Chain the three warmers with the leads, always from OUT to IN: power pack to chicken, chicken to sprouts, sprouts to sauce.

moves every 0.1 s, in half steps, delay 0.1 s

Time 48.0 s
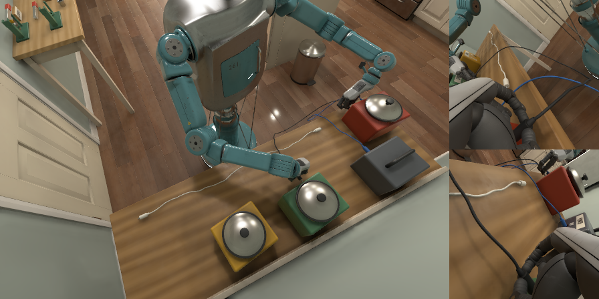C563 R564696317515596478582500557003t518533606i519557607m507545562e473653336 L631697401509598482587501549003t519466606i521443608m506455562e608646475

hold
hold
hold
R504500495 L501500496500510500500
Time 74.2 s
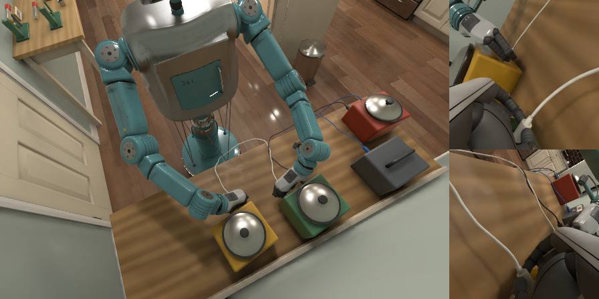C563 R505696286518595476581500559002t519534605i519557607m507545563e423645323 L549696300515596475586500552004t518466606i518440609m507455563e555648391

R506498489 Lt501502499i500499499
R501498496 Lt500506500i499494499m500501502
R498498499 Lt499510500i499490499m500501506
R500500500 Lt498508501i499492500m500502507
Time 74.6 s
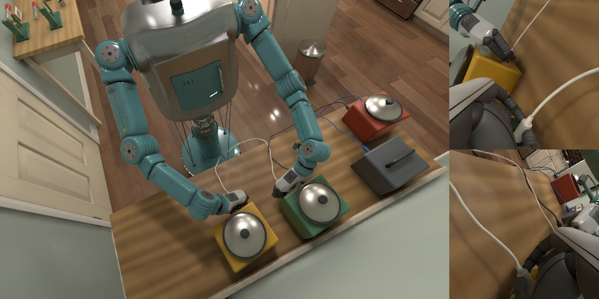C563 R505696286518595475581500559001t519535605i519558608m507545563e423645323 L549696299515596475586500552012t519473606i517434607m507456565e555648391

Lt499502500i500497500m500501507
Lm500500506
hold
R500500500 L500490503
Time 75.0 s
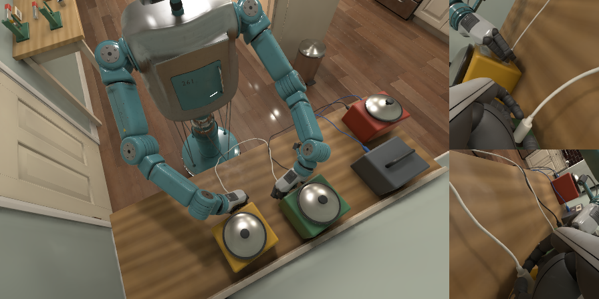C563 R505696286518595475581500559001t519535605i519558608m507545563e423645323 L549696299515596475586500552016t518475606i517431607m507457573e555648391

R497500503 L497474510
Rt501511495i502489494 L495456519m500500501
R499500502t501500500i500499500 L493440528497502500500
R500500500t501499500i500501500 L498434540489504501500
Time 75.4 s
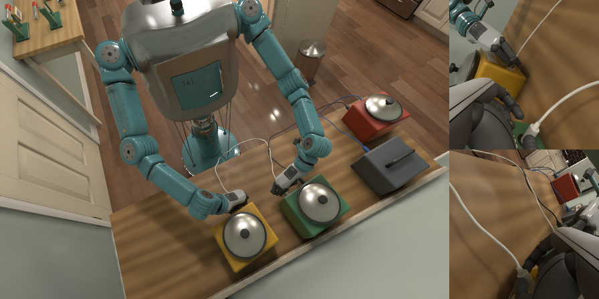C563 R505696286518595475581500559002t518534606i519558608m507545563e423645323 L548687303515595474586501551016t518475606i517431607m507457574e559649395

Rt500498500 L507436552480506502500
Rt500498499i500501499 L513442563475510503500
Rt500497499i500502499 L515446567469512503500
R497490503t499491500i499510499m500499504 L517450568467512502500
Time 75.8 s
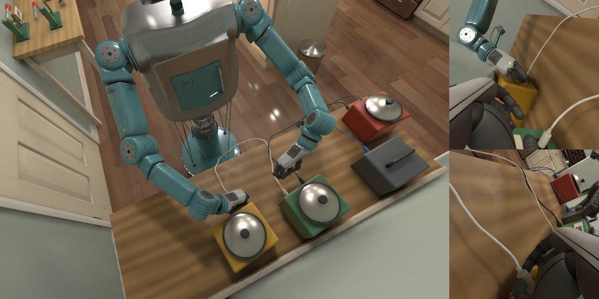C563 R505696286518595475581500559006t518532605i518561608m507545563e423645323 L550674315512589456589510545016t518474606i517431607m507457574e568652412

R494472511t499491501m500498507 L518450566467512502500
R488450518498500499500t499496501i499506500m500498507 L519450565469512503500
R477432525498498496500m500500506 L519450565469510503500
R460426530496498486500m500500505 L519456559472510503500
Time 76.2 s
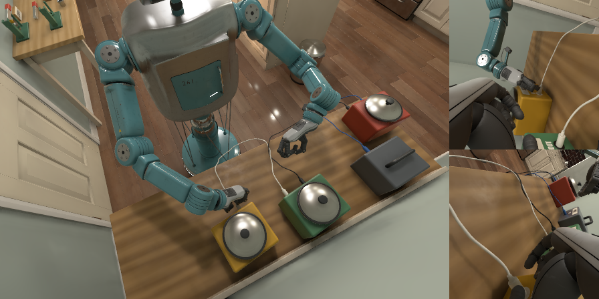C563 R503686289519595474581499559016t517525606i517569607m507543570e416645322 L554663328506576436592521534016t518474606i517431607m507457574e573654431

R439430533491496477500 L513466547476508501500
R425434532487494469500 L507478529484506500500
R421436531487494466500 L503490513
R421436531486494463500
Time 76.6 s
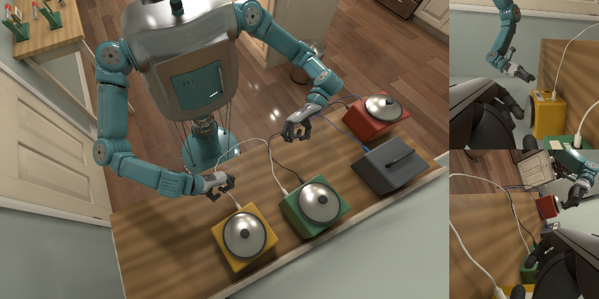C563 R489671296539586467578488562016t517525606i517569607m507543574e392649324 L555657335503568427593525527016t518474606i517431607m507457574e574654440

R422438532486494463500
R429444530487494469500
R443456523490494474500
R463470514494496482500
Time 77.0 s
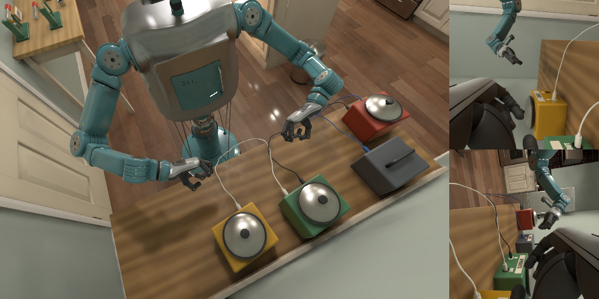C563 R475659302559572462571477567016t517525606i517569607m507543574e371649333 L556657335503568427593525527016t518474606i517431607m507457574e574654440

R483488504496498492500
hold
hold
hold
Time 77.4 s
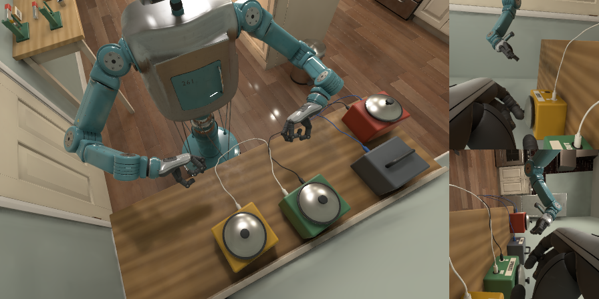C563 R473657302562569462569476568016t517525606i517569607m507543574e368649334 L556658335503568427593525527016t518474606i517431607m507457574e574654440

hold
hold
hold
hold
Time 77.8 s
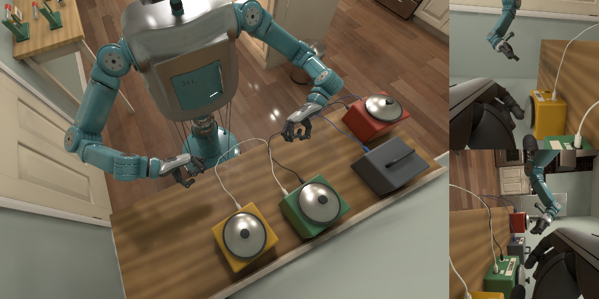C563 R473657302562569462569476568016t517525606i517569607m507543574e368649334 L556658335503568427593525527016t518474606i517431607m507457574e574654440

hold
hold
hold
hold
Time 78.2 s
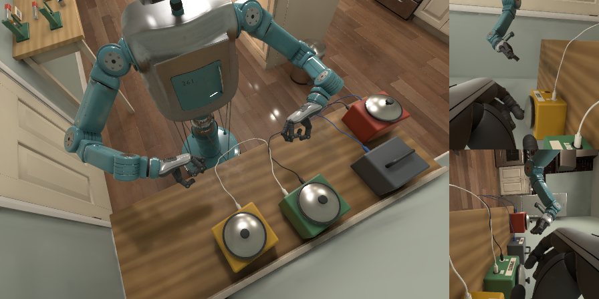C563 R473657302562569462569476568016t517525606i517569607m507543574e368649334 L556658335503568427593525527016t518474606i517431607m507457574e574654440

done
